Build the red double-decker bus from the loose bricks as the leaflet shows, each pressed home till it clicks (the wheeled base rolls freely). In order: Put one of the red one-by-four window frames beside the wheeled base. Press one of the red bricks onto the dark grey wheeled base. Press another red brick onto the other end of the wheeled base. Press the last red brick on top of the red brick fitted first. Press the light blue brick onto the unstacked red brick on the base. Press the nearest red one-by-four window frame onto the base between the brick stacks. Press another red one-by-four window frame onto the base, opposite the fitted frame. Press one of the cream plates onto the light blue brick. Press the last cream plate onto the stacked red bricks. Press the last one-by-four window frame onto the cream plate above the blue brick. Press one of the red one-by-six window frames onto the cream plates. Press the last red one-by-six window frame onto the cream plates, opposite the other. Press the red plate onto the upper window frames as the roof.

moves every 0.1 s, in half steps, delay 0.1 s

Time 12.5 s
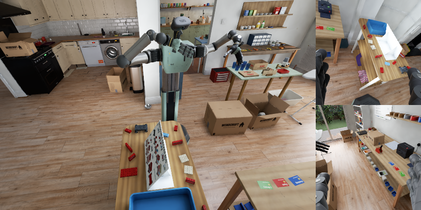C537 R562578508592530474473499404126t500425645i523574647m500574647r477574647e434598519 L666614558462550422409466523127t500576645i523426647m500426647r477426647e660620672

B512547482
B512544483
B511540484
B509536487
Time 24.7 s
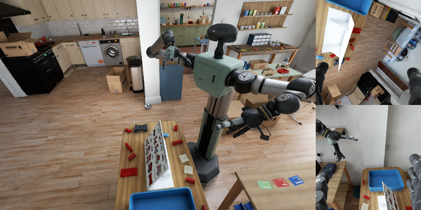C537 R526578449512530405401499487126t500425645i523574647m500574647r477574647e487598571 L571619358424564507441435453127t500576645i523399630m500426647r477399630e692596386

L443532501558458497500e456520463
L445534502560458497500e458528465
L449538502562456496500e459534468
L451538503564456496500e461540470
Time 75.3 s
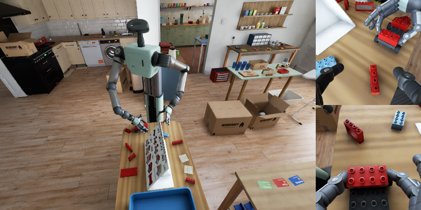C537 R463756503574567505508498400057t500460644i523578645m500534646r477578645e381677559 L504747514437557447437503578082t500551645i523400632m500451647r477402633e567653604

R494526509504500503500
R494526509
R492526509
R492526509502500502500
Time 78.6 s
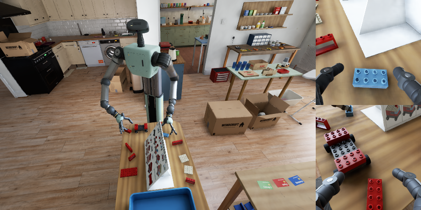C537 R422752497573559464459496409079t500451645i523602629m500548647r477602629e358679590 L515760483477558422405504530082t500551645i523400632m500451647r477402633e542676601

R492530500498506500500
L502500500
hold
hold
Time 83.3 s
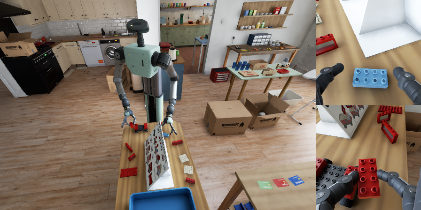C537 R431746500528557423407495464025t500478644i523589640m500520646r477589640e381691625 L515760483477558422405504530082t500551645i523400632m500451647r477402633e542676601

R541498510500534500500
R535502509500528502500
R527506507500520502500
R513510505
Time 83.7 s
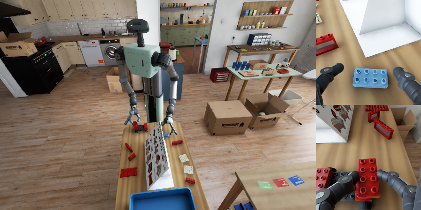C537 R439746502509557418401496486025t500478644i523589640m500520646r477589640e398695629 L515760483477558422405503530082t500551645i523400632m500451647r477402633e542676601

R502512500
hold
hold
hold
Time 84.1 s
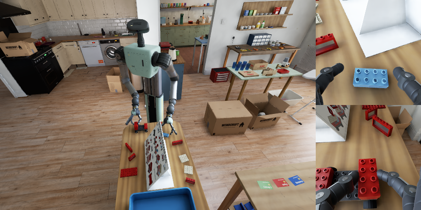C537 R441748502505557418401495490025t500477644i523589640m500520646r477589640e402695628 L515760483477558422405503530082t500551645i523400632m500451647r477402633e542676601

hold
R502502500498502498500
R500506500
R500508500
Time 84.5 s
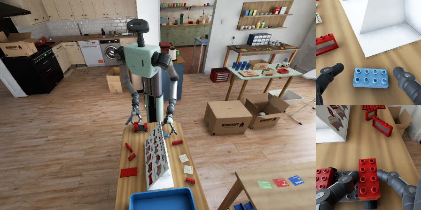C537 R441748502505557418401496491025t500478644i523589640m500520646r477589640e402695628 L515760483477558422405503530082t500551645i523400632m500451647r477402633e542676601

R500508500
R500506500
R498504502
R498504502
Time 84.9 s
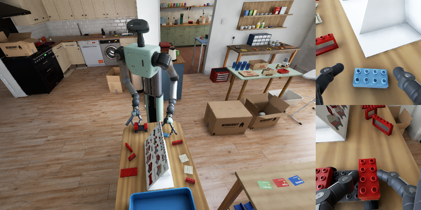C537 R441750502505557418400496491025t500478644i523589640m500520646r477589640e403695628 L515760483477558422405504530082t500551645i523400632m500451647r477402633e542676601

R500506502
R500504502
hold
hold
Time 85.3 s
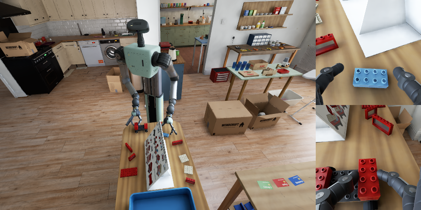C537 R441751502505556418400496491025t500478644i523589640m500520646r477589640e403695628 L515760483477558422405504530082t500551645i523400632m500451647r477402633e542676601

R498510502
R497516504500500498500
R497520506
R497524506
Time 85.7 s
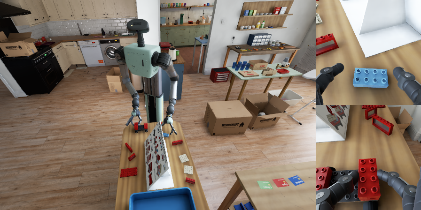C537 R441751502505556417400497491025t500478644i523589640m500520646r477589640e403695628 L515760483477558421405504530082t500551645i523400632m500451647r477402633e542676601

R497530506
R497530506504500499500
R497530507
R497528507
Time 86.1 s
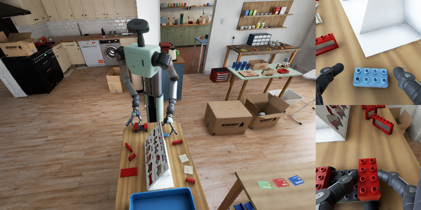C537 R441752502506555416400498492024t500478644i523589640m500520646r477589640e403695628 L515760483477557421405503530082t500551645i523400632m500451647r477402633e542676601

R497522506
R497514504506500503500e497502495
R499508504
R500502502
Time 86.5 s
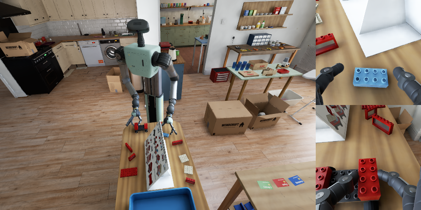C537 R441752502505555417400497492024t500478644i523589640m500520646r477589640e403695628 L515760483477557421405503530082t500551645i523400632m500451647r477402633e542676601

hold
hold
R498502502t500520492m500470486 L497514504t500498500i500497497m500501500
R498500502t500507498m500489497 L495528503t500495500m500505500
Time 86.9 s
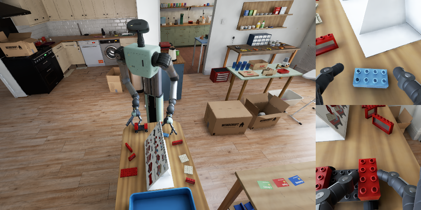C537 R441752502505556417400497492025t500478644i523589640m500520646r477589640e403695628 L515760483477558422405503530082t500551645i523400632m500451647r477402633e542676601

Rt500499500m500500501 L494530501
R500498502m500501500 L496524499i500497497m500505500
R500494502t500499500 L500516502t500497500m500505500
R500488500m500500499 L500506500m500505500
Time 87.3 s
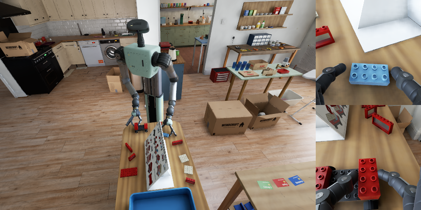C537 R441752502505556418400497492029t500476644i523589640m500522647r477589640e403695628 L514766483477558422405504530074t500547645i523401632m500456647r477402633e540678599

R498470500t500498500m500502500 Lt500498500m500505500
R492454500t500493500i500504497m500507500r500504497 L500500502t500496500m500505500
R462450499t500490500i500507495m500509500r500507495 Lt500495500m500505500
R430458495t500493500i500510492m500507500r500510492e445490510 Lt500495500m500505500
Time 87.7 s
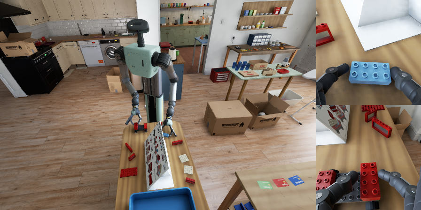C537 R441746502505557418400497492033t500474644i523590640m500524646r477590640e402695629 L514767483477558421405504530067t500545645i523401633m500461647r477402633e540679598

R410472493i500510492r500510492e429486507 Lt500495500m500505500
R402486491i500505496r500505496e427484506 L498496500t500495500m500508499
R400492491i500504497r500504497e428482504 L498476502t500484498i500499499m500524494r500499499
R403496494i500504497r500504497e434480504 L495452503500504500500t500474494i500502502m500538486r500502501
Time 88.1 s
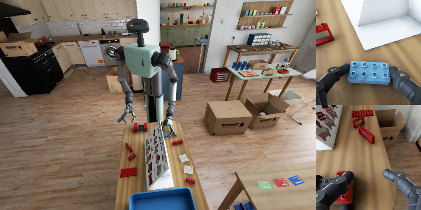C537 R423739501505557418400497492046t500467644i523599633m500531646r477599633e389692631 L514767483477558422405504531061t500542645i523401633m500464647r477402633e540679599

R425500496e451482503 L484438509498516500500t500471493i500505504m500541484r500505504
R447504498e465486499 L473438515498530500500t500469492i500506504m500542484r500505504
R474504499 L462454519500536500500i500506504r500503502
L457470522502538500500i500505504r500502501
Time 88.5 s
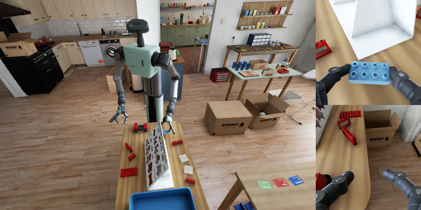C537 R406739500505557418400497492046t500467644i523602630m500531646r477602630e377689631 L510755485469557424409504541057t500540645i523406636m500466646r477408638e547673601

L455480522500538500500i500507504r500502501
L453486521500538500500r500504502
L455492520500536500500i500504502r500505503
L455492520500536500500i500505502r500506503
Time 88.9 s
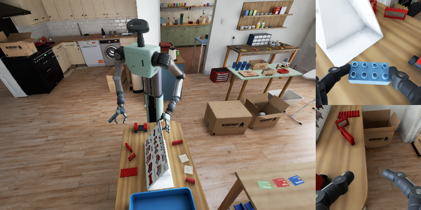C537 R405740499505557418400497492046t500467644i523602629m500531646r477602629e377688631 L500750489449558436424504565057t500540644i523414641m500466646r477411640e558670596

L455494520500536500500i500505503r500505503
L455494520500538500500
L457496520500536500500i500505502r500504502
L455496520502536500500i500502501
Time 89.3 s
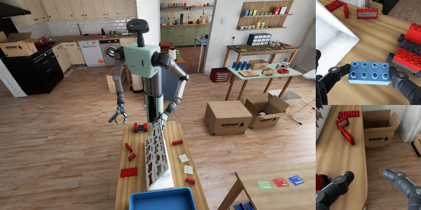C537 R405740499505557418400497492046t500467644i523602629m500531646r477602629e377688631 L490749494433558453444504583057t500540644i523419644m500466646r477417643e566669586

L453496521502538500500
L449496523500538500500i500501500r500502501
L446496524500536500500
L444498524500534498500
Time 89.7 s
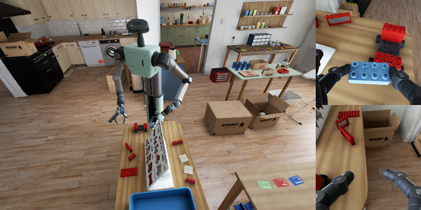C537 R405740499505557418400497492046t500467644i523602629m500531646r477602629e377688631 L480748498423558473469503595057t500540644i523421645m500466646r477420644e570671573

L451502523500528498500
L462506519500518500500
L478510510500508500500
L491510504
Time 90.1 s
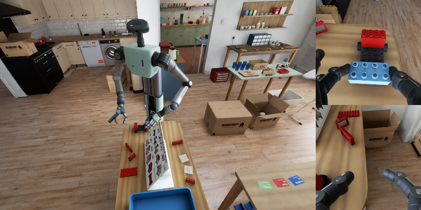C537 R405740499505557418400497492046t500467644i523602629m500531646r477602629e377688631 L469749503419558489489503599057t500540644i523423645m500466646r477421645e569675563

hold
L502500502
hold
hold
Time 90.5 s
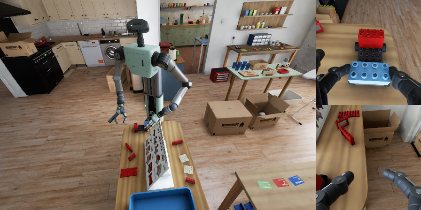C537 R405740499505557418400497492046t500467644i523602629m500531646r477602629e377688631 L468750503419558490490503599057t500540644i523423645m500466646r477421645e568676562

L493504503502500502500
L487508504
L489508502502500502500
L498508502
hold
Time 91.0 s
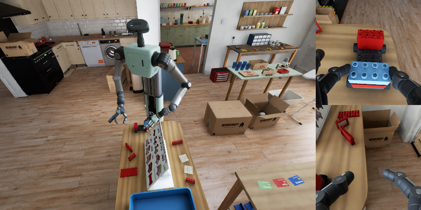C537 R405740499505557418400497492046t500467644i523602629m500531646r477602629e377688631 L466752504418557491490502600057t500540644i523423645m500466646r477421645e567677562

L500504502
L500504502
L502506502
hold
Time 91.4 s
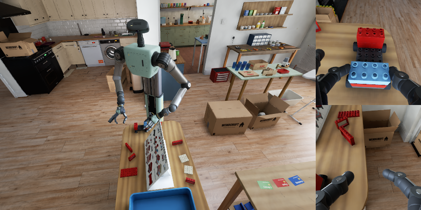C537 R405740499505557418400497492046t500467644i523602629m500531646r477602629e377688631 L466753504418557491490501600057t500540644i523423645m500466646r477421645e566677562

hold
hold
hold
L502508502
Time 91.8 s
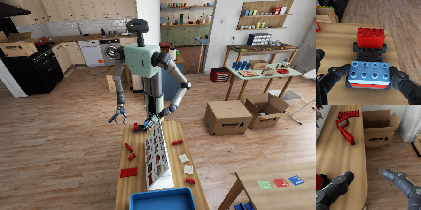C537 R405740499505557418400497492046t500467644i523602629m500531646r477602629e377688631 L466753504418556491490501600057t500540644i523423645m500466646r477421645e566677562

L502514502
L504518503
L506524503502500498500
L505526505
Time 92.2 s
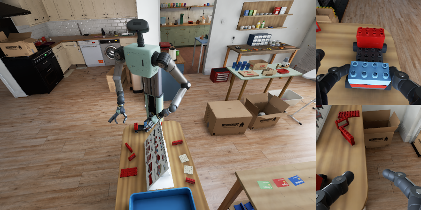C537 R405740500505557418400497492046t500467644i523602629m500531646r477602629e377688631 L466754504417556491490502600057t500540644i523423645m500465646r477421645e566678561

L505528505503500496500
L505528505
L505526505
L504520503
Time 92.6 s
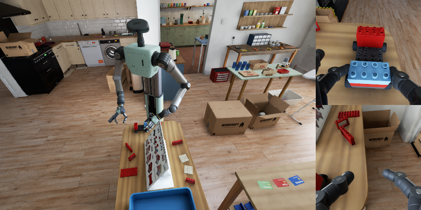C537 R405740500505556418400497492046t500467644i523602629m500531646r477602629e377688631 L466755504417555491490501600057t500540644i523423645m500465646r477421645e566678561

L504512503
L502506502501500496500
L500500502
hold
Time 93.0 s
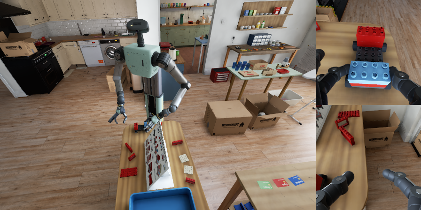C537 R405740499505557418400497492046t500467644i523602629m500531646r477602629e377688631 L466754504418556491490501600057t500540644i523423645m500465646r477421645e566678561

hold
hold
Lt500477496m500533490
L500500502t500492499m500512498
Lt500501500m500500501
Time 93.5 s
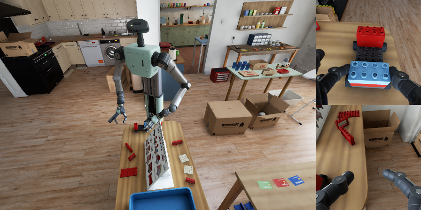C537 R405740499505557418400497492046t500467644i523602629m500531646r477602629e377688631 L466754504418557491490501600057t500540644i523423645m500465646r477421645e566678561

Lm500499500
Lt500501500
Lm500500499
Lt500503500m500498500
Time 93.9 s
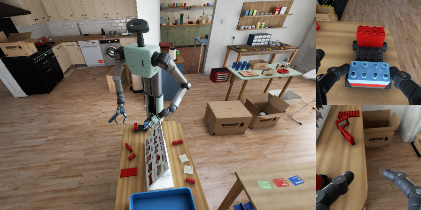C537 R405740499505557418400497492046t500467644i523602629m500531646r477602629e377688631 L466754504418557492490501600062t500542645i523423645m500463646r477421645e566678561

Lt500506500i500492496m500492500r500492496
Lt500511500i500486492m500488500r500486492
L502498502498500500500t500507500i500486492m500491500r500486492
Lt500503500i500487492m500496500r500488492
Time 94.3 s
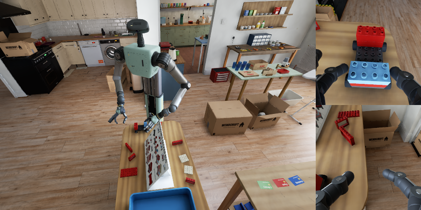C537 R405740499505557418400497492046t500467644i523602629m500531646r477602629e377688631 L466754504418557492490501600072t500547645i523417642m500457646r477415642e566678561

L500496502t500499500i500490493r500491493
L500494502i500492494
L500492502i500493495r500496496
L502488502r500496497
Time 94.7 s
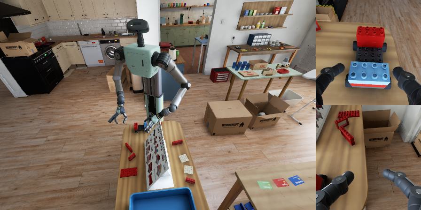C537 R405740499505557418400497492046t500467644i523602629m500531646r477602629e377688631 L466754504418557491490501600080t500550645i523403634m500453646r477405635e566678562

L507474505i500496497
L515466509500496500500
L533476517500484500500r500496496
L552494526500472502500r500496496
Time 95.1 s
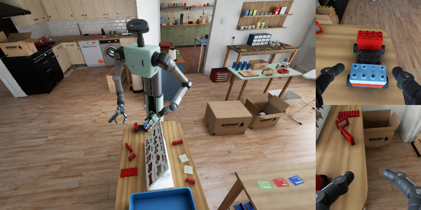C537 R405740499505557418400497492046t500467644i523602629m500531646r477602629e377688631 L468749504418557490489501599079t500549645i523398630m500453646r477402633e569675564

L555504529498466502500
L550506524498464500500e495466591
L545506519500464500500
L543506519500464500500
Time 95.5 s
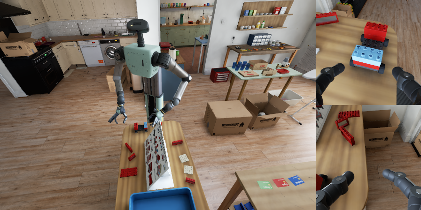C537 R405740500505557418400497492046t500467644i523602629m500531646r477602629e377688631 L479749509423557471466502594079t500549645i523397629m500453646r477402633e570668582

L543508519498464500500
L545508521498464498500
L548510524500464498500
L551514522500466500500
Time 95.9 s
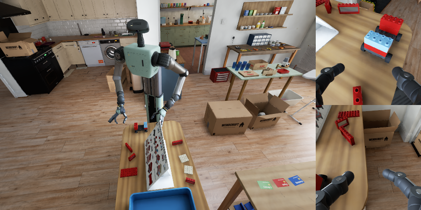C537 R405740499505557418400497492046t500467644i523602629m500531646r477602629e377688631 L489751513434558452442503582079t500549645i523397629m500453646r477402633e564661600

L541520518498472500500
L530522514498480500500
L515514507
hold
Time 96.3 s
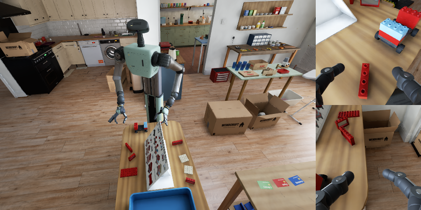C537 R405740500505557418400497492046t500467644i523602629m500531646r477602629e377688631 L498754517446557439427504568079t500549645i523397629m500453646r477402633e556658610

hold
hold
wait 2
L498500498
hold
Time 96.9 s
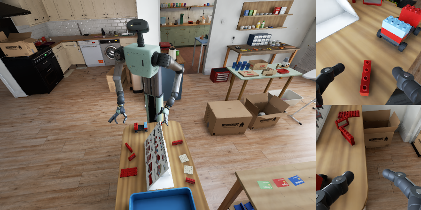C537 R405740499505557418400497492046t500467644i523602629m500531646r477602629e377688631 L499755518446558438426504567079t500549645i523397629m500453646r477402633e556658610

hold
hold
L502516498t500497500m500504500
L504532499t500493500m500507500
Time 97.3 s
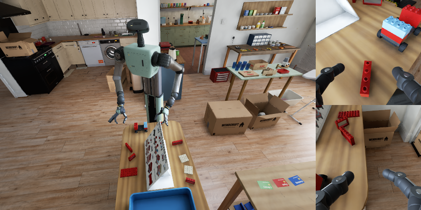C537 R405740499505557418400497492046t500467644i523602629m500531646r477602629e377688631 L499755517446558438426504567079t500549645i523397629m500453646r477402633e556658610

L504530499t500490500m500511500
L502520500502500500500t500490500m500512500
L500510500t500491500m500512500
Lt500491500m500510500
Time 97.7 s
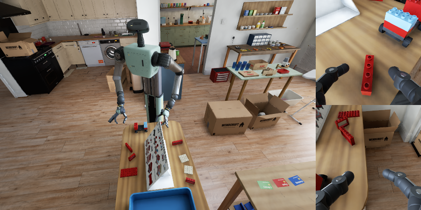C537 R405740499505557418400497492046t500467644i523602629m500531646r477602629e377688631 L500761517446558438426503567062t500541645i523397629m500462646r477402633e555662608

Lt500490500m500505500
Lt500495500m500504500
Lt500495500m500502500
Lm500507499
